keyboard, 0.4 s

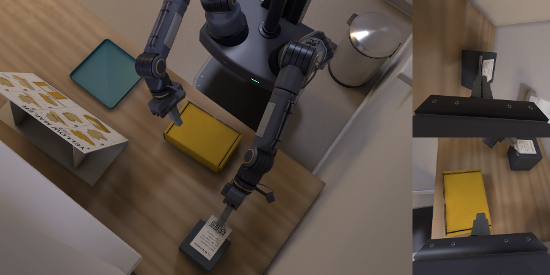R -16 1378 518, 35 84 -43, -61 -14 -78, 0. L 121 1419 214, -45 53 -72, -32 -85 -42, 1. Base. Camera 1513, 5 95 32, 100 -5 0

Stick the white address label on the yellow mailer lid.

L> a2 r38 s4 x1
